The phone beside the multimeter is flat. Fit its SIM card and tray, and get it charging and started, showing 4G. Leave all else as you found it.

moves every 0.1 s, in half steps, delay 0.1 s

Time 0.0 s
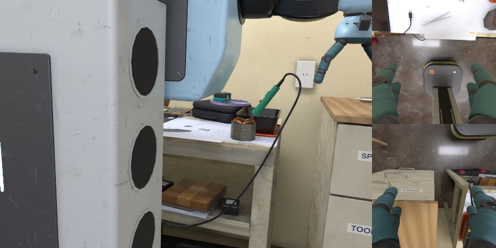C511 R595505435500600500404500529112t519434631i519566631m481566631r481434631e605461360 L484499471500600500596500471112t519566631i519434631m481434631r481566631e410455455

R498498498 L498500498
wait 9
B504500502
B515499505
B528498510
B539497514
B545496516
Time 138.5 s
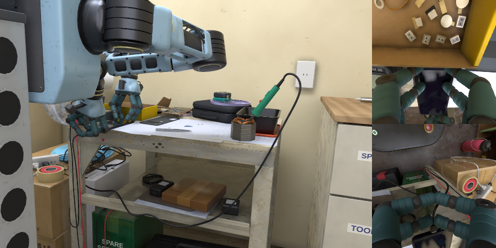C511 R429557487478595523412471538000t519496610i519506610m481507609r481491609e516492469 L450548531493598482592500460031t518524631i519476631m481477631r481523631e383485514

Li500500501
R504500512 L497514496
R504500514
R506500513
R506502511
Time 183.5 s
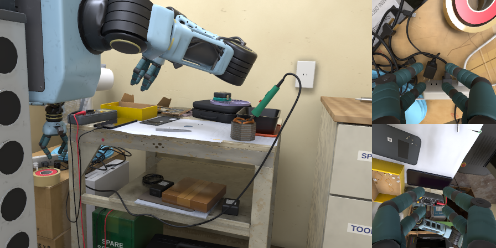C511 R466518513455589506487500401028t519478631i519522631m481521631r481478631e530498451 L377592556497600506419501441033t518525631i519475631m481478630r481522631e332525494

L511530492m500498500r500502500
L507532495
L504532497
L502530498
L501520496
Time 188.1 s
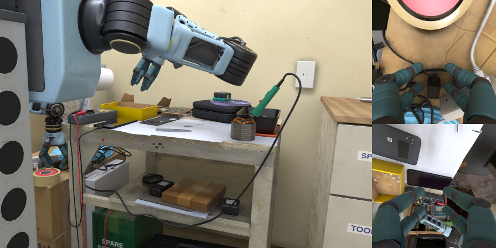C511 R466518513455589506487500401028t519478631i519522631m481521631r481478631e530498451 L378602554499600504400500494034t518525631i519475631m481475631r481525631e332525494

hold
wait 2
L500498500t500501500
hold
Lt500495500i500505500m500510500r500495500
hold
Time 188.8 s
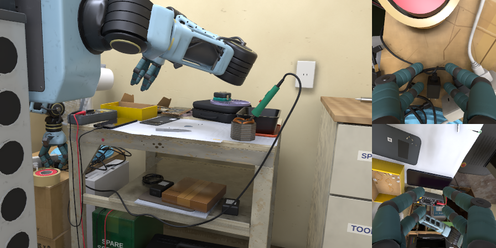C511 R466518513455589506487500401028t519478631i519522631m481521631r481478631e530498451 L378602554500600501400500500033t518525631i519475631m481475631r481525631e334524495

Lt500495500i500505500m500505500
Lt500495500i500506500m500504500r500495500
Lt500495500i500505500m500501500r500501500
Lt500494498i500510497m500510497r500491497
Lt500483492i500526487m500529486r500472487
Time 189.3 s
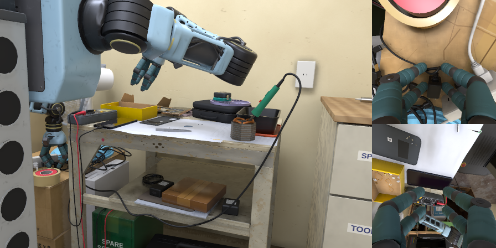C511 R466518513455589506487500401028t519478631i519522631m481521631r481478631e530498451 L378602555500600501400500500019t518517631i519482631m481482631r481520631e334524495

Lt500474485i500538475m500541473r500459475
Lt500478488i500531479r500460476
Lt500482491i500524485m500538477r500463479
Lt500484492i500522486m500536479r500466481
Lt500485493i500520488m500535481r500468483
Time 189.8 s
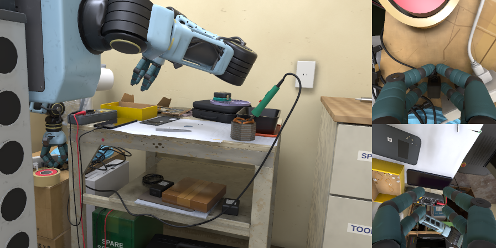C511 R466518513455589506487500401028t519478631i519522631m481521631r481478631e530498451 L378602555500600501400500500000t518510628i519494627m481484631r481517630e333524495

Lt500486493i500519489m500533482r500469484
Lt500487494i500517490m500532483r500471485
L500498498t500488495i500516492m500530485r500472487
L500496498500494500500t500489495i500515492m500529485r500473487
L502492498502484500500m500529486r500473488
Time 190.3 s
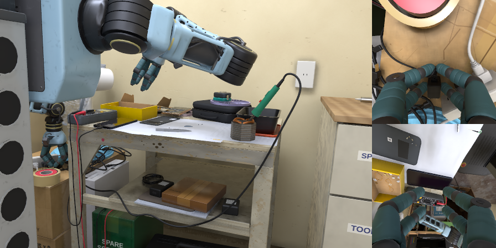C511 R466518513455589506487500401028t519478631i519522631m481521631r481478631e530498451 L378602554500600501400500500000t518510628i519494627m481484631r481517630e333524495

L504490497502470500500t500489496i500513493m500528487r500474489
L506492497502458500500t500490496m500527487r500475489
L506496497502452502500i500512494m500526488r500476489
L504498497502448502500t500492497i500510495m500525489r500478491
L502498500502448502500t500493497i500508496m500523490r500480492
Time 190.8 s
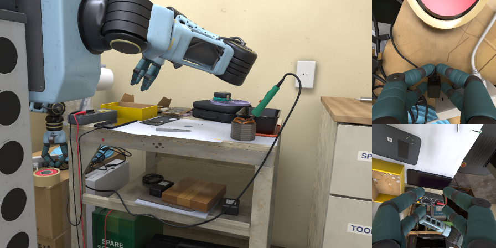C511 R466518513455589506487500401028t519478631i519522631m481521631r481478631e530498451 L379601554499600502403500475000t518510629i519494627m481483631r481517631e333525495

L500498502502448500500t500494498i500507497m500521492r500482493
L500500502502450500500t500495498i500506497m500520492r500483493
L502500502502452500500i500505498m500519493r500484494
L502498502502466500500t500496499i500504499m500518494r500485495
L500498500t500497499i500503499m500517494r500486495
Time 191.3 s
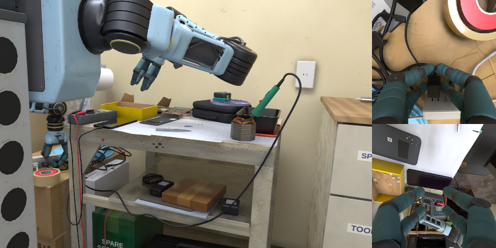C511 R466518513455589506487500401028t519478631i519522631m481521631r481478631e530498451 L379601555498600503419500441001t519510629i519494628m481483632r481518631e335527494

Li500502499m500516494r500487495
Lt500498499i500499500m500514495r500489496
Lt500500501i500498501m500511496r500491497
Lt500501501i500496502m500510497r500493498
hold
